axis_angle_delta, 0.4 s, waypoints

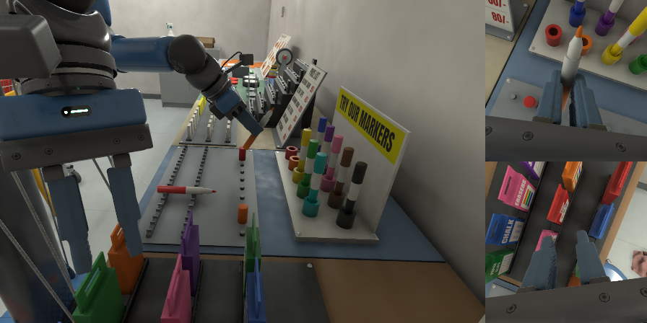R 350 -377 173, 22 -38 -90, -86 -51 0, 27. L 494 76 114, 67 17 -72, 19 -98 -5, 15. Base. Camera 453 -544 346, 2 88 -47, 100 0 5

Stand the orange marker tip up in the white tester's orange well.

right position: 0.0 0.0 0.0
left position: 5.5 -0.4 0.0; rotation: 0.12 -0.98 0.13 17.9; gripper: 0.0
base: 0.0 0.0 0.0
